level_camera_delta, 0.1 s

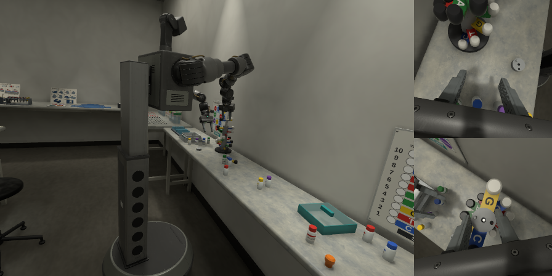R 167 207 1532, 14 91 38, 94 0 -33, 41. L 42 331 1638, 26 84 -47, -88 1 -47, 58. Base. Camera 467, 2 24 97, 100 -9 0

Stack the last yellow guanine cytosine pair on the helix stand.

R500502500500500500494 L500500500500500500500
